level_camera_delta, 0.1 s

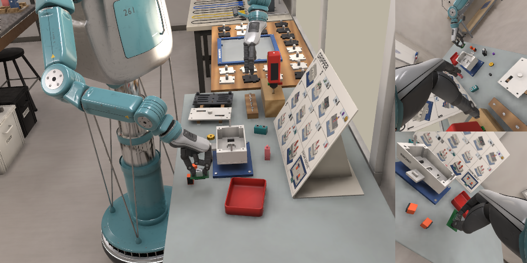R -59 717 1002, 0 100 -1, 100 0 -3, 5, tips 15 33 124, 16 63 124, 7 44 66. L 132 581 1405, 0 100 -1, 26 0 97, 96, tips 15 12 123, 21 -106 124, 4 -106 125. Base. Camera 1599, -4 51 86, 100 9 0

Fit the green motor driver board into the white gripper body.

R512457524500500500495t500503499i500497499m500500500 L500500500 B500500500
